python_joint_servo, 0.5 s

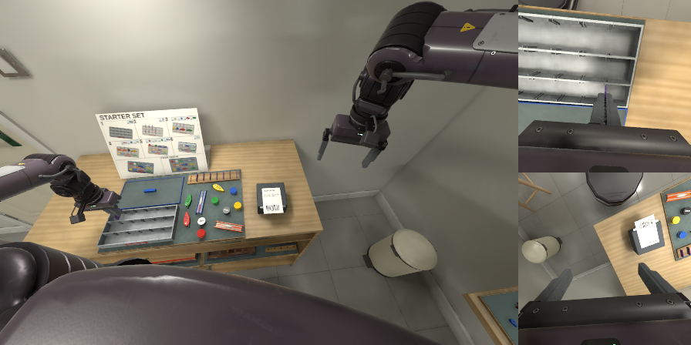R joints 128 27 -119 97 -75 32 156, 495 -127 1188, 0 0 -100, 0 100 0, 110. L joints 90 96 -122 80 -58 5 95, 281 627 907, 0 0 -100, -34 94 0, 1. Torso joints 850. Base. Camera 127 20 1553, 59 14 -80, 23 -97 0
right.servo_j([2.230, 0.465, -2.078, 1.699, -1.317, 0.551, 2.725])
right.gripper.move(0.110)
left.servo_j([1.564, 1.682, -2.125, 1.404, -1.013, 0.086, 1.663])
left.gripper.move(0.001)
torso.move(0.850)
base.move(0.000, 0.000, 0.000)

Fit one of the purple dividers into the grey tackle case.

left.servo_j([1.548, 1.663, -2.144, 1.391, -0.980, 0.100, 1.675])
left.gripper.move(0.000)
